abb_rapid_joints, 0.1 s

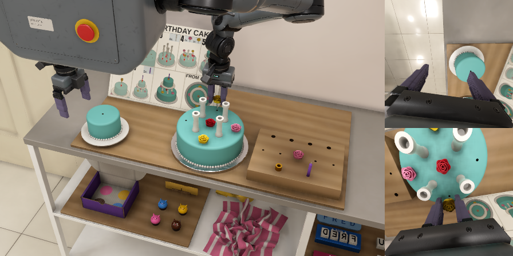R joints 66 35 -105 90 -60 -20 143, 422 -196 156, 1 -1 -100, 2 100 -1, 30. L joints 55 54 -106 124 -59 -40 49, 229 214 185, -1 -5 -100, 98 -22 0, 94. Torso joints 728. Base. Camera -750 -444 1054, 73 21 -65, 28 -96 1
T_ROB_R: MoveAbsJ [65.6,34.9,-105.2,89.6,-60.2,-20.1,143.3], vmax, fine, tool0;
T_ROB_R: g_MoveTo 29.8;
T_ROB_L: MoveAbsJ [55.1,53.7,-106.0,124.4,-58.6,-39.5,48.6], vmax, fine, tool0;
T_ROB_L: g_MoveTo 94.0;
Set_torso [728.1];
Set_base [0.0,0.0,0.0];

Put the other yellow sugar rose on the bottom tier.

T_ROB_R: MoveAbsJ [65.4,34.7,-105.2,89.2,-60.0,-20.0,143.1], vmax, fine, tool0;
T_ROB_R: g_MoveTo 26.8;
Set_base [0.1,0.1,0.0];
